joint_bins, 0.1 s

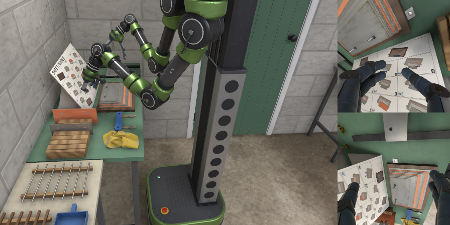R joints 61 14 113 53 -97 146, 411 -543 990, 25 22 -94, -97 2 -25, 126, tips 0 -75 146, 12 74 147, -12 73 147. L joints -45 24 93 -28 -97 -82, 528 -185 945, 18 -45 -88, 62 74 -25, 28, tips 0 23 145, 12 -22 147, -12 -21 146. Torso joints 622. Base. Camera 336 1022 1583, -16 -81 -56, -99 16 5

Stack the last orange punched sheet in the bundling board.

128 128 128 128 128 128 255 128 128 128 128 128 128 128 128 128 128 126 132 119 124 134 58 128 128 128 128 128 128 128 128 128 128 128 128 128
